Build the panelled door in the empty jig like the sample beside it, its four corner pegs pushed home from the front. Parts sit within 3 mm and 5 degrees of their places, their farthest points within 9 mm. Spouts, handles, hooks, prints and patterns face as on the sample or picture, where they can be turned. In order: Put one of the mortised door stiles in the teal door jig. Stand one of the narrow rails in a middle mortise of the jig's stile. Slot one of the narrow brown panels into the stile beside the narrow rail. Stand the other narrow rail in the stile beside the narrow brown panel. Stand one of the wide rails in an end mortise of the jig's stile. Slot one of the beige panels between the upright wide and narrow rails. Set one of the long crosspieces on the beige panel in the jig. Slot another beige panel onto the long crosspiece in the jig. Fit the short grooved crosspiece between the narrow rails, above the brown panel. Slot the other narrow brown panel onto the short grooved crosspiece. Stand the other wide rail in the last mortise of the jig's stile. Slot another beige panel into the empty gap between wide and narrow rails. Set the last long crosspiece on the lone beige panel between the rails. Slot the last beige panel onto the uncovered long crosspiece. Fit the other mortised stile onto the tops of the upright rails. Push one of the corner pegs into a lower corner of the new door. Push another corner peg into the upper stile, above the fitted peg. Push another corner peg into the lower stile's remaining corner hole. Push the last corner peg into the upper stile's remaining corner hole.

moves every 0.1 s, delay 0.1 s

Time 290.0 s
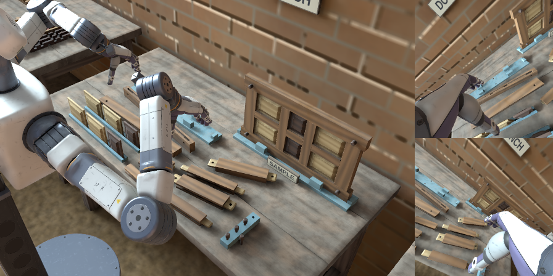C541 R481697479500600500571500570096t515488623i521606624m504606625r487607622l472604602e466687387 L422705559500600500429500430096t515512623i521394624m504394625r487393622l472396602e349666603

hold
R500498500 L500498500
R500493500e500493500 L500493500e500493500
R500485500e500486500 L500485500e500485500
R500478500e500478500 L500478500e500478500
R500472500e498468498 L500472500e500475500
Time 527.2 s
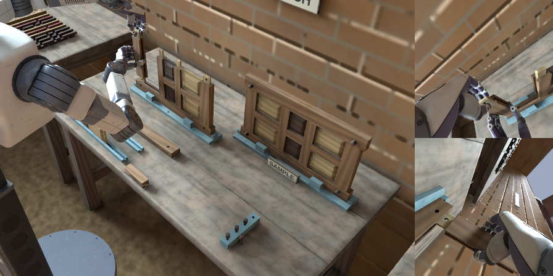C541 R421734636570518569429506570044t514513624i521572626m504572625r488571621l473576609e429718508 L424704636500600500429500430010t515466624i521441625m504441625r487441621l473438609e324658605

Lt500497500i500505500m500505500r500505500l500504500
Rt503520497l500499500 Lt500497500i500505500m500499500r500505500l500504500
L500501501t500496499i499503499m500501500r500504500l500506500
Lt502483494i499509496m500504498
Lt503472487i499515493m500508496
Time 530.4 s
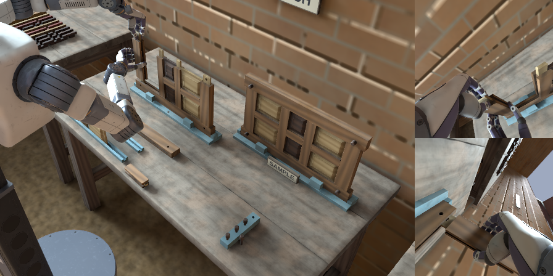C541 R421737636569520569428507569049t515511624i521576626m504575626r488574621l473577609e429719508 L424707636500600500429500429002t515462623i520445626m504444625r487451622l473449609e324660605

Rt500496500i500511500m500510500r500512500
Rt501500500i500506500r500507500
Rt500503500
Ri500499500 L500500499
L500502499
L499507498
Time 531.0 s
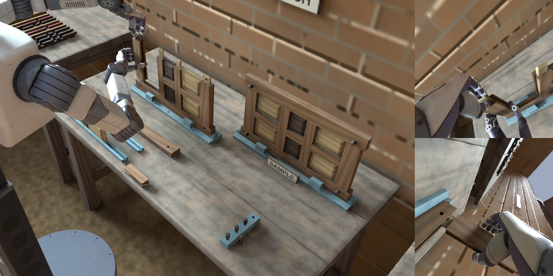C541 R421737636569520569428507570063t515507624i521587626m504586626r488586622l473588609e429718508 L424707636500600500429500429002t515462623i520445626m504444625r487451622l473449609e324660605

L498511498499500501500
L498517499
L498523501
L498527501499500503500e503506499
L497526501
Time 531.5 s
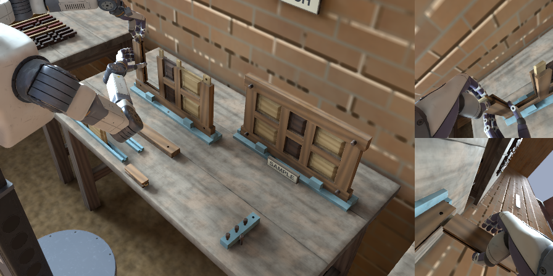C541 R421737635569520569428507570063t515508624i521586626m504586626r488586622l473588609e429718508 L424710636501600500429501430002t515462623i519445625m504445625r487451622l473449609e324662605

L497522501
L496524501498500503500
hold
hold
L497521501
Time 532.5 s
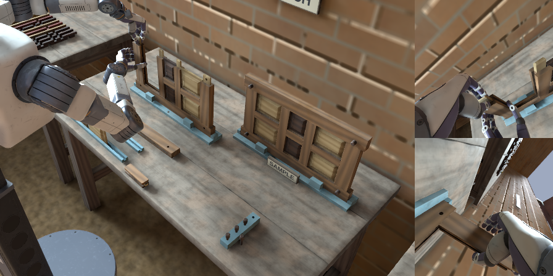C541 R421737636569520569428507570063t515508624i521586626m504586626r488586622l473588609e429719508 L424712636501600500429501430002t515462623i519446625m504445625r487451622l473449609e324662605

L499502500
hold
hold
R497500497 Lt502484494i500510496m500505498
R493499493 Lt500501500i500501500m500501500
R485497485 Lt500502500i500498500m500498500r500498500l500498500
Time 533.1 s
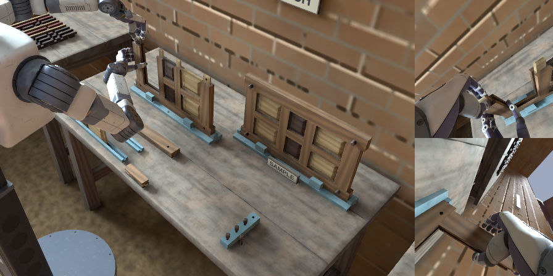C541 R421737636569520569428507570063t515508624i521586626m504586626r488586622l473588609e429719508 L424712636501600500429501430002t515462623i519445625m504445625r487451622l473449609e324662605

R480495479500501501500t500506501i500496500m500495500r500495500l500494500 Lt500503500i500496500m500496500r500496500l500495500
R481497471500503504500i500491500 Lt500506500i500490500m500492500r500488500l499490500
R488500466501506508500t500505500i500497500m500495500r500495500l500495500 Lt500506500i501490500r500488500l500492500
R497505462501509512500t500503500i500496500m500495500r500496500l500497500 Lt500503500i501491500r500490500l499491500
R503508459501511516500t500503500i500497500 L500500500i502494500l500494500
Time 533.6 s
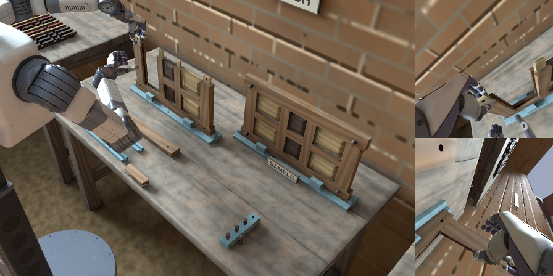C541 R413736624571523567431503572052t515513625i521580626m504581626r488581622l473582609e428724499 L424712636500600500429500430016t515469624i520438625m504438625r487441621l473440609e324662605

R507509458500512517500i500497499m500499499r500498500 L500496500i501499500m500498500
R508509457500513518500t500509499i500494499m500498499e491515464 L500490500i500503500
R507508457500513517500t500501500i500500499m500499500 L500479500
R507509457501513517500t500499500i500501501m500500501 L499471498500501499500t500508500i500495500m500493500r500493500l500492500
R507509457501512517500i500502501 L496475492501503495500t500509500i500492500m500492500r500491500l500491500
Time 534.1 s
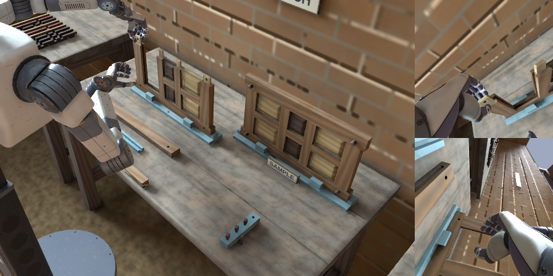C541 R416740603573544553448486584041t515520624i521575625m504577625r488578622l473580609e423733482 L424708636500600500429500430019t515470624i521436625m504436625r487436621l473434609e324660605

R508509457500512517500i500501500e494506465 L491485484502506491500
R507508458500513517500e502502467 L487497476503509486500
R508509458500513517500e500501467 L484503471503511484500
R507509458500513517500e488503463 L483507468503511483500
R507509457500513518500e479503461 L483507467503511483500
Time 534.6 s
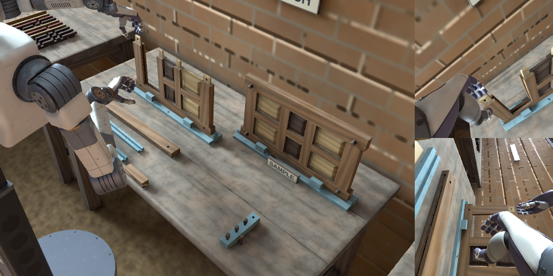C541 R420745581566564538473473592045t515517625i521577625m504577626r488578622l473580609e421735464 L420702627517599503423515438035t515478624i521428625m504428625r487427621l473425609e310662606

R508508457500513517500 L483509466502510485500
R508508457500513517500 L483512465501508488500
R508508458500513517500 L484515463501506492500
R508509457500513517500 L485518462501504495500e479518492
R508508457500513517500 L485521460e485517492
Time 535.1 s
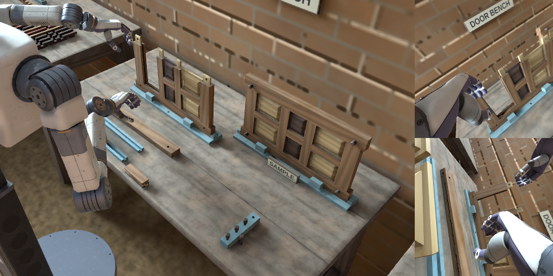C541 R423750560551582526502469595045t515517625i521577625m504577626r488578622l473580609e413735445 L413706610539592503420536451036t515478624i521428625m504428625r487427621l473425609e291673603

R508508457499513516500 L484523458499500501500
R508507457499513516500 L484525456499498505500
R508508457499513517500 L484528455498497508500
R508507457499513517500 L484529454498495510500
R508506457499513517500 L484532453498493512500e519521496
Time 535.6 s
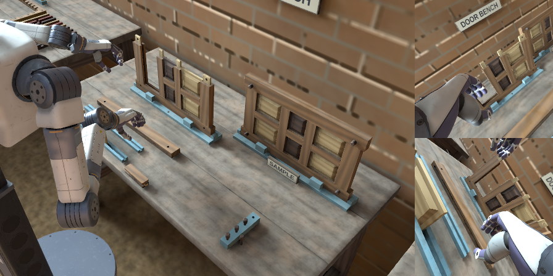C541 R427754538530594516530475592045t515517625i521577625m504577626r488578622l473580609e409730427 L405717590536593503420533451036t515478624i521428625m504428625r487427621l473425609e287682599

R507506457498513516500 L484532452498492514500
R507506457498514516500 L484533452498492515500
R508507458498514516500 L484534451497492516500
R508508458499513516500 L484534452497493515500e535529485
R506511464499511514500 L487533459498494513500e530526484
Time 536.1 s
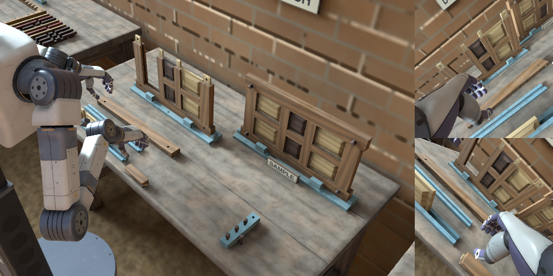C541 R430757517505599509556489582045t515517625i521577625m504577626r488578622l473580609e406720410 L397733566515599502422513439036t515478624i521428625m504428625r487427621l473425609e299695595

R505514471499509511500 L490531468499495510500e522522485
R503515484499505507500 L494526482499497506500
R501513493 L497518493
R500508499 L499510500500500501500
hold
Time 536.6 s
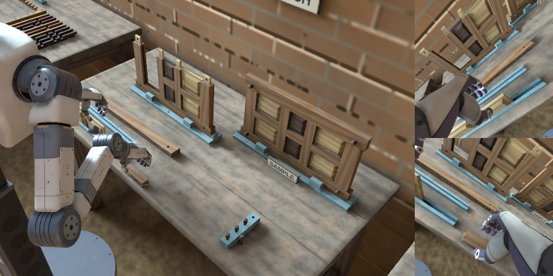C541 R431763505490599508566501575045t515517625i521577625m504577626r488578622l473580609e405712401 L392747553501600500425500434036t515478624i521428625m504428625r487427621l473425609e308704589

hold
hold
L500502500
L500505501
L500512500
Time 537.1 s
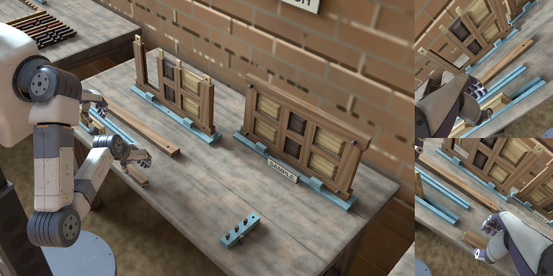C541 R431764505490599508566501575045t515517625i521577625m504577626r488578622l473580609e405712401 L392748553500600500425500434036t515478624i521428625m504428625r487427621l473425609e308704589

L500517500
L499521499
L499522500
L499522500e497504497
L499520500
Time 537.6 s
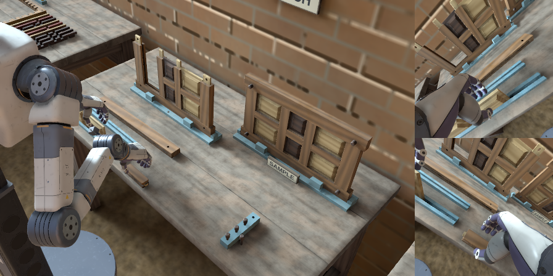C541 R431764505490599508566501575045t515517625i521577625m504577626r488578622l473580609e405712401 L392756553500600500425500434036t515478624i521428625m504428625r487427621l473425609e306707587

L500515500
L500510500499499500500
L500505500
hold
L500500500
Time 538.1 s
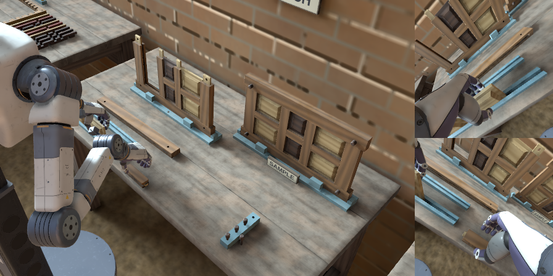C541 R431764505490599508566501575045t515517625i521577625m504577626r488578622l473580609e405712401 L392763553500600499426500433036t515478624i521428625m504428625r487427621l473425609e305709586

Lt500496500i500504500m500505500r500505500l500505500
hold
Li500504500m500505500r500505500l500505500
Lt500497500i500504500m500505500r500505500l500505500
Li500504500m500505500r500505500l500505500
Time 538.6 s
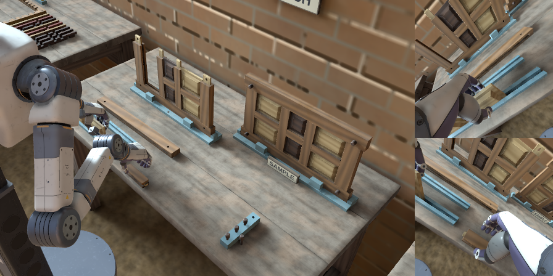C541 R431764505490599508566501575045t515517625i521577625m504577626r488578622l473580609e405712401 L392763553500600499426500433027t515475624i521432625m504433625r487432621l473431609e305709586

Lt500497500i500504500m500505500r500505500l500505500
Li500504500m500505500r500505500l500505500
Lt500497500i500504500m500505500r500505500l500504500
Lt500497500i500504500m500505500r500505500l500504500
Lt500497500i500504500m500505500r500505500l500504500
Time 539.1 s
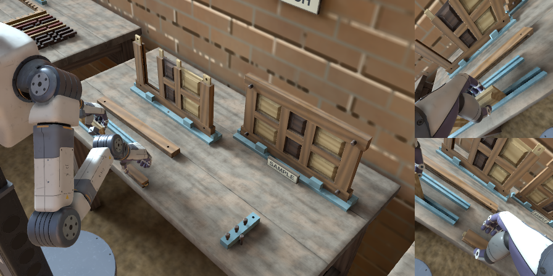C541 R431764505490599508566501575045t515517625i521577625m504577626r488578622l473580609e405712401 L392763553500600499426500433016t515471624i521439625m504441625r487441622l473439609e305709586

Lt500501500i500504500m500500499r500505500l500504500
Li500505500m500499499r501505500l500505500
Li500505500r501500500l500505500
Lt501494499i500501499m500501500r500501500l500502500
Lt501485497i500503498m500504499r500502499
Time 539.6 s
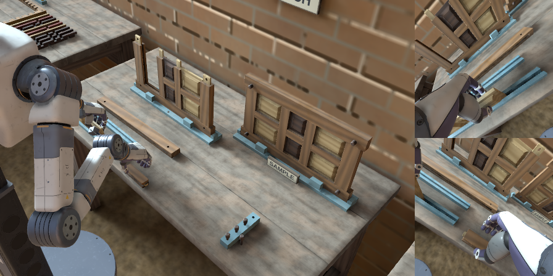C541 R431764505490599508566501575045t515517625i521577625m504577626r488578622l473580609e405712401 L392763553500600500426500433016t515474624i521444626m504441625r488445622l473446609e305709586

Lt502479494i499507496m500505498
Lt502479493i499510496m501505498r501504498
Lt502480494i499511496r501505498l500501500
hold
L500500500500500500500m500505498
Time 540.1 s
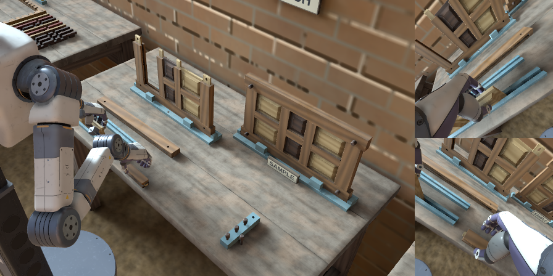C541 R431764505490599508566501575045t515517625i521577625m504577626r488578622l473580609e405712401 L392763553500600499426500433012t515470624i521443625m505443625r487444622l473446609e305709586

hold
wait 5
L500496500
L500490500
L501480501
L502472502
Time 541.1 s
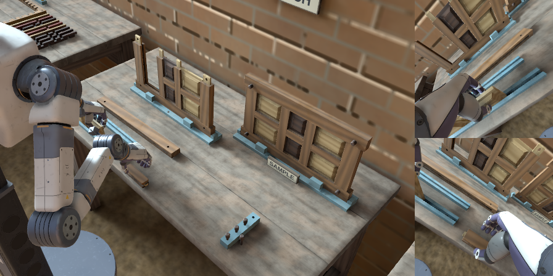C541 R431764505490599508566501575045t515517625i521577625m504577626r488578622l473580609e405712401 L391760553500600499425500433012t515470624i521443625m504443625r488445622l473446609e305708586

L507466508t500481494e509486511
L513462517e511481515
L520462527e513477517
L524462533e512476516
L526463536e513475515
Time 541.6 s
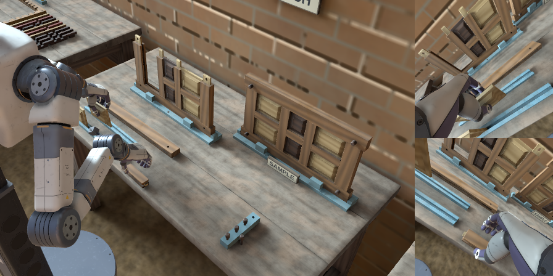C541 R431764505490599508566501575045t515517625i521577625m504577626r488578622l473580609e405712401 L397744560500600500426500433012t516470624i520442625m504443625r488446622l473446609e309701591

L526462537t498481493e513474514
L526463535e514475512
L526462535e514475511
L527462536e514476510
L527462537e514476509
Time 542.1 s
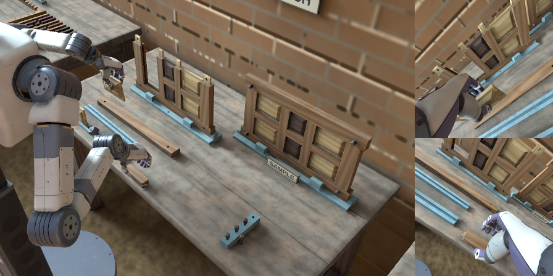C541 R431764505490599508566501575045t515517625i521577625m504577626r488578622l473580609e405712401 L410725578500600499425499433012t516470624i520442625m504443625r488446622l473446609e316689598

L526463536e516476507
L526463536e516476506
L526463536
L527462536
L527462536
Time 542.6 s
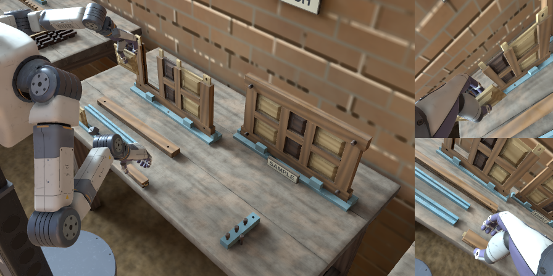C541 R431764505490599508566501575045t515517625i521577625m504577626r488578622l473580609e405712401 L422708596500600499425499433012t516470624i520442625m504443625r488446622l473446609e324677601

L526462536
L525464536
L525468534
L523480530
L521492524e518489494
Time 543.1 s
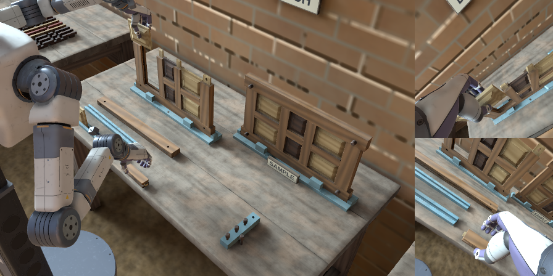C541 R431764505490599508566501575045t515517625i521577625m504577626r488578622l473580609e405712401 L435691613500600499425499433012t516470624i520442625m504443625r488446622l473446609e335666601

L515502516e510493496
L509505510t497481494e506499497
Le501501499
L501502501
L500500500
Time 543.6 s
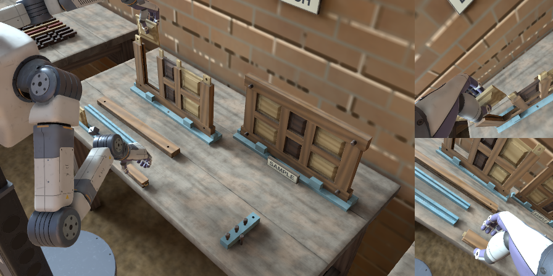C541 R431764505490599508566501575045t515517625i521577625m504577626r488578622l473580609e405712401 L440691619500600499425499433012t515470624i520442625m504443625r488445622l473446609e341663599

hold
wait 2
L501501502498503502500
L502503503497505504500
L502508503496506504500
L502513502497504503500
